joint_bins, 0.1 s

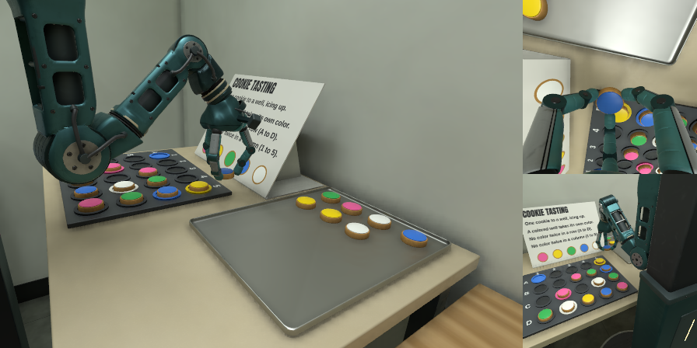R joints -16 -7 140 -20 -96 -158, 349 39 75, 1 -1 -100, -97 24 -1, 40, tips 0 -28 152, 25 14 152, -24 14 152. Torso joints 710. Base. Camera 91 -558 296, 48 81 -33, 87 -49 5

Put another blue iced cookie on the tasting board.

108 129 128 122 124 133 44 128 128 128 128 128 128 128 128 128 128 128 128 128
